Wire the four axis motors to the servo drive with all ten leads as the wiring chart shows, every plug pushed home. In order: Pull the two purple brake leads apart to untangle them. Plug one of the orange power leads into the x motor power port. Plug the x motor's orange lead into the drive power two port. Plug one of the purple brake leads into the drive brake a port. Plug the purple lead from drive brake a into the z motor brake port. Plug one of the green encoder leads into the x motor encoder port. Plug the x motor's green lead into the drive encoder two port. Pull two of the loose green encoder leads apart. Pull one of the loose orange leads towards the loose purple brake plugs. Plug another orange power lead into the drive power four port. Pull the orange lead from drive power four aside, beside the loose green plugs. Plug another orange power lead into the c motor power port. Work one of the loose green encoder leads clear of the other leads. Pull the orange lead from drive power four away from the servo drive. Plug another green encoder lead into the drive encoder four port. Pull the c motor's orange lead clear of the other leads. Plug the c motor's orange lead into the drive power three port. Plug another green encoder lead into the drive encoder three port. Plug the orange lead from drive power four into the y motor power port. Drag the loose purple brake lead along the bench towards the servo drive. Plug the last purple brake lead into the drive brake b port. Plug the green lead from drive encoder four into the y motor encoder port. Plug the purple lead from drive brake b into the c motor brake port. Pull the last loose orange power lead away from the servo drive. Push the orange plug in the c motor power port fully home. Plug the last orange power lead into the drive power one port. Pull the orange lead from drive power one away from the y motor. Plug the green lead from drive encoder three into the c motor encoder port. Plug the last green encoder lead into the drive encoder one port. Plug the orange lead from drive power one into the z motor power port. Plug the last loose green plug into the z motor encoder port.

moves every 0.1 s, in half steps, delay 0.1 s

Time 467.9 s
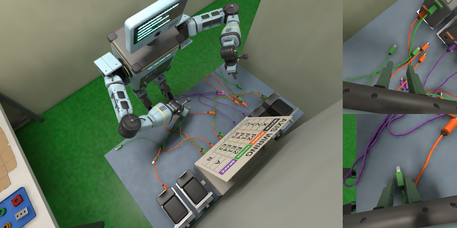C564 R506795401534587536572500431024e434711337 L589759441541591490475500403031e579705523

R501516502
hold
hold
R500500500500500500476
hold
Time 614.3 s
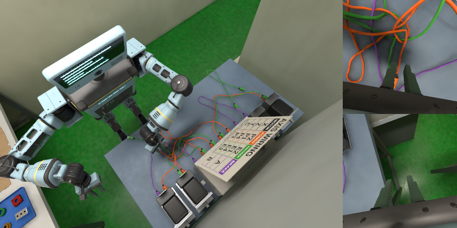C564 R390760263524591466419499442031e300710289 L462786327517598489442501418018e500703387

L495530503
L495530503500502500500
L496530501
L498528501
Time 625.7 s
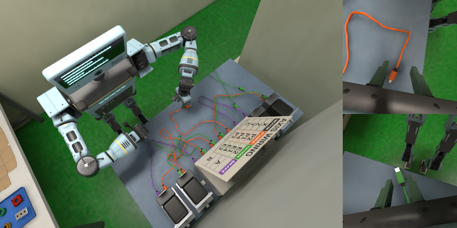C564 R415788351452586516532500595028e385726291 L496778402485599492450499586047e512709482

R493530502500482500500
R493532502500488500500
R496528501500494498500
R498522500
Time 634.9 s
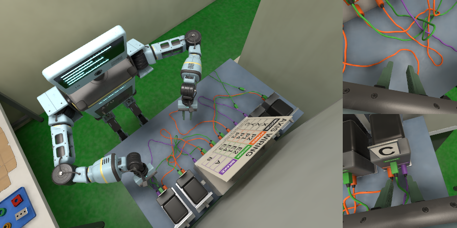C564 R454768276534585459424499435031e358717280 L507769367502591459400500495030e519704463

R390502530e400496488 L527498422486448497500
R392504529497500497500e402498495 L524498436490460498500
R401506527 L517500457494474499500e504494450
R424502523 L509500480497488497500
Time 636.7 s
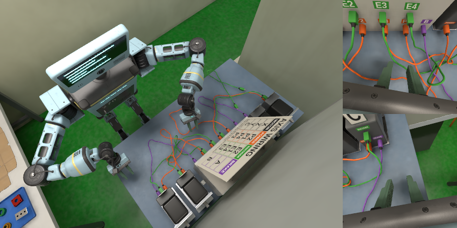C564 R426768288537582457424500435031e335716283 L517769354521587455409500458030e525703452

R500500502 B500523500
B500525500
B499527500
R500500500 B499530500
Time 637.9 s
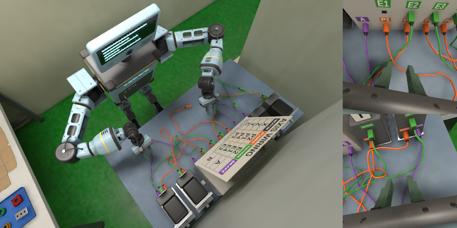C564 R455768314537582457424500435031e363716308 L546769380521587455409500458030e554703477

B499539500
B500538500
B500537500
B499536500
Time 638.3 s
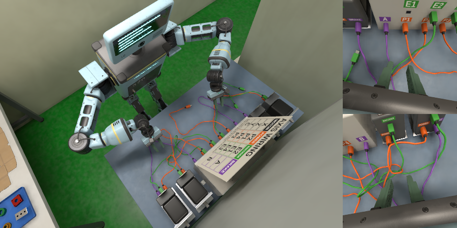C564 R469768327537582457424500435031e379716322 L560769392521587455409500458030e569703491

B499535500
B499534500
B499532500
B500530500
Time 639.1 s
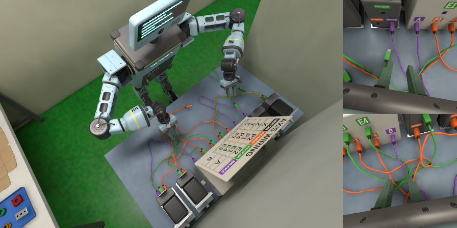C564 R489768343537582457424500435031e397716337 L580769409521587455409500458030e587703507

B500517500
B500513500
B500510500
B500507500
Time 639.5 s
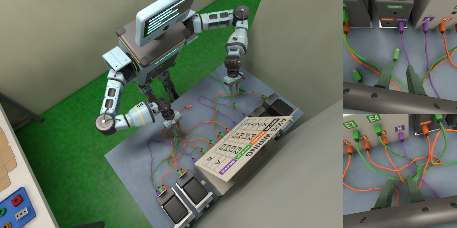C564 R494768349537582457424499435031e403716342 L586769414521587455409500458030e593703512

hold
hold
hold
L501512494500502500500
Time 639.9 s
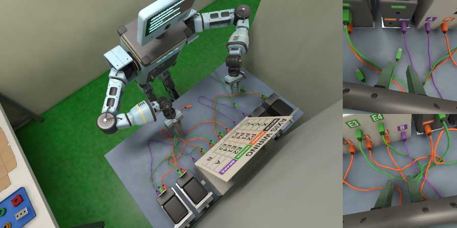C564 R496768350537582457424500435031e404716343 L587769415521587455409500458030e594703513

L507526487500504500500
L514548479500506500500
L516560469500510500500
L516566469500510500500
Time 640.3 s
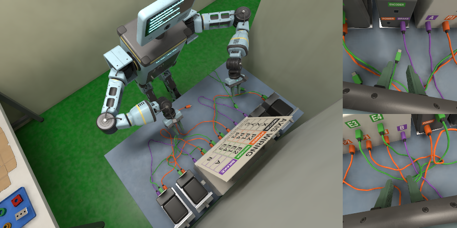C564 R495768350537582457424500435031e404716343 L588774413519587454408500461030e595705510

L513558474500506500500e500520467
L508542483
L504524491
hold
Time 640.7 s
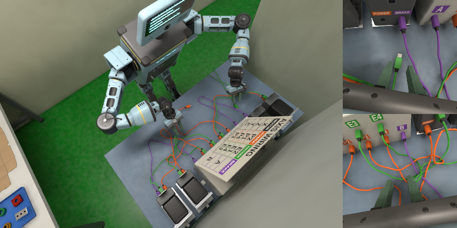C564 R495768350537582457424500435031e404716343 L591787407517587454406500465030e595711503

L500502500
hold
hold
L500506498500500500497
L500516498
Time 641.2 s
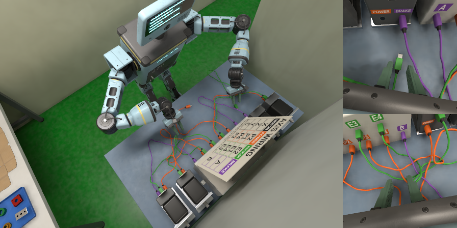C564 R495768350537582457424500435031e404716343 L591788407517587454406500465030e595711502

L501526496
L503530495
L503530495
L503528497
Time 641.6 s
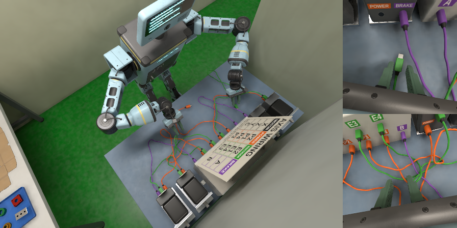C564 R495768350537582457424500435031e404716343 L591794406517587454406500465027e594715500

L501520496
L500514498
L500506498
hold
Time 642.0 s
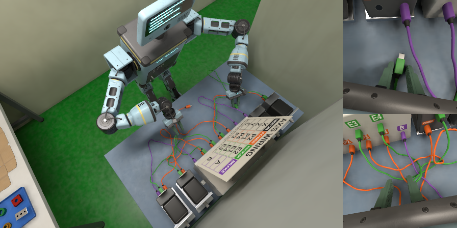C564 R495768350537582457424500435031e404716343 L592798405517587454406500465027e594716499

hold
L500500500500500500472
hold
hold
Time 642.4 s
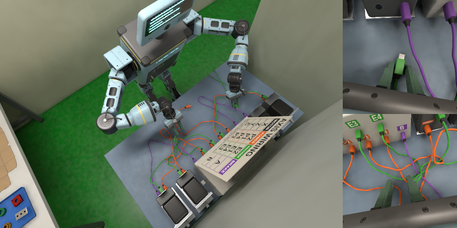C564 R495768350537582457424500435031e404716343 L592798405517587454406500465019e594716499

hold
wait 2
L499494506
L498486510
L494468507500498500500e501480511
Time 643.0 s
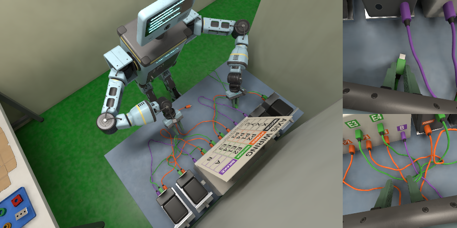C564 R495768350537582457424500435031e404716343 L591797406517587454406500465016e594716501

L487448501e502470509
L481430487500496500500e501466496
L474420471500492500500e498464481
L466418455500488500500e494462457
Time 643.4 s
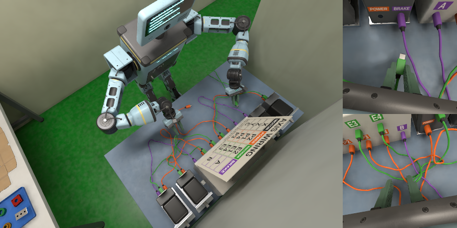C564 R495768350537582457424500435031e404716343 L588785405518587454407500463016e594709500

L456430446500486500500e489466437
L445454437500482500500e483478420
L437474429500478500500e473488401
L433492422500476500500e463498390
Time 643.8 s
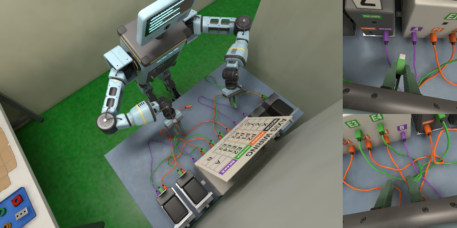C564 R495768350537582457424500435031e404716343 L578772392524587457413500452016e591703483

L434498418500476500500e455506390
L446502417500480500500e449508399
L461504416498486500500e447508413
L483512428498492500500
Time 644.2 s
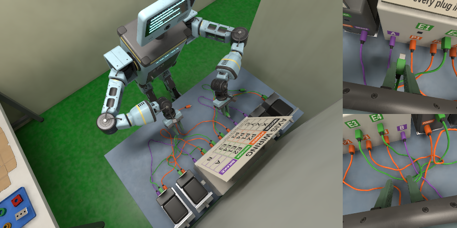C564 R495768350537582457424500435031e404716343 L565771374531587461422500438016e580705460

L501520445498496500500
L511518466
L511514482
L508508492500500500500
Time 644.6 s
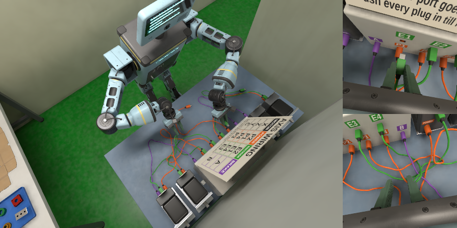C564 R496768350537582457424500435031e404716343 L565775363532587462424500435016e575709454

hold
hold
hold
hold
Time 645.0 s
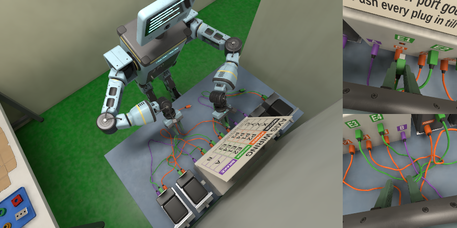C564 R495768350537582457424500435031e404716344 L566776363532587462424500435016e575709454

L504498499
L507498496
L510498494
L508500494
L510498494499500498500
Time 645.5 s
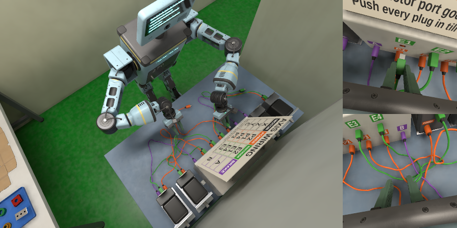C564 R495768350537582457424500435031e404716343 L567776362532587462424500435016e575709453

L510498494
L510498494
L508500492
L508500492
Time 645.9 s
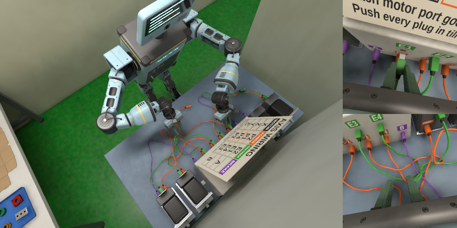C564 R495768350537582457424500435031e404716344 L569775360533586461424500435016e574710453

L506500491
L506500491
L506500491
L509498490
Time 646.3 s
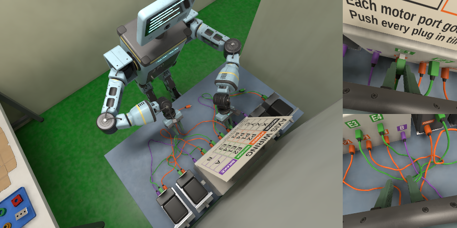C564 R495768350537582457424500435031e404716344 L571776359533586462424500435016e573710452

L509498488
L511498488497500497500
L512500486
L514498485
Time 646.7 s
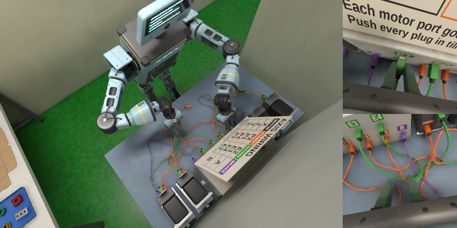C564 R495768350537582457424500435031e404716344 L572776358533586462424500435016e572711451

L514500483
L512500484
hold
hold
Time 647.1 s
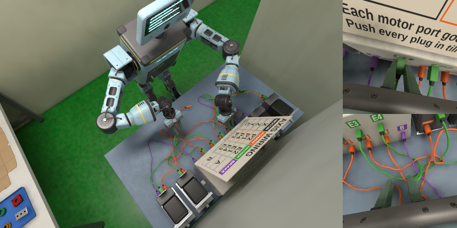C564 R495768350537582457424500435031e404716344 L572776357533587462424500435016e572711451

hold
R488502489 L508500492
R472502479 L506500493495502497514
R449502463 L503500497
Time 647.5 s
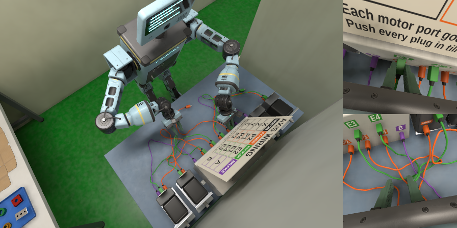C564 R492768348537582457424500435031e400716344 L573775356533586461423500436026e572711451

R428502451 L497502505e504492501
R414500446
R412498445 L497496503
R415500444 L497490505
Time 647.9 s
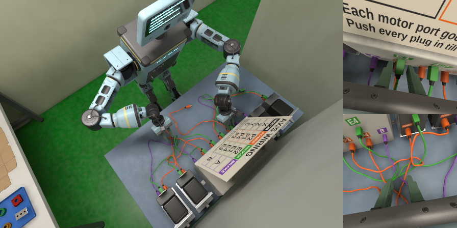C564 R475768336537582457424500435031e378715351 L572775357534585460423500436030e573710451

R422502448 L489480510502498500500
R442500461 L478466521502496500500
R463498476 L463462532502490499500
R482500487 L446474542504478499500
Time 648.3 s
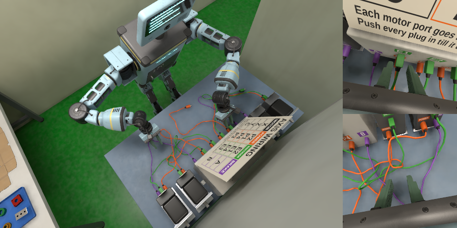C564 R463768328537582457424500435031e367714358 L569770360535585461425501434030e574707453

L430494551508464500500e478478480
L420504557510454500500
R500500500 L413506559512446501500
L409508562512442503500
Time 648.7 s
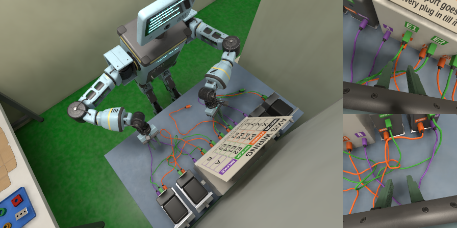C564 R462769327537582457424500435031e365713359 L551768373545587481451506413030e568703447

L409504562512440503500e449506457
L408502564514440503500e448506458
L409502562513442505500e449500463
L407508560513444507500e450484469
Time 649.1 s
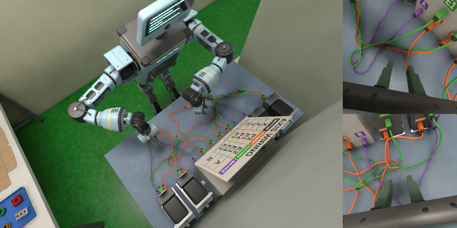C564 R462769327537582457424500435031e365714359 L531769387545589508492513401030e558704439

L410512556511446507500e453482474
L415534553509454506500e464512479
L423554547507464506500e473538483
R500500500 L437566538505476505500
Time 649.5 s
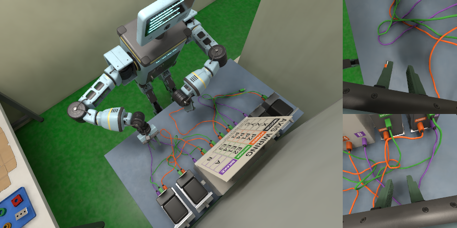C564 R462768327537582457424500435031e365713359 L513776398535590528525519405030e549706434

L454564530503484503500
L472550520501490502500
L487530511
L497514505
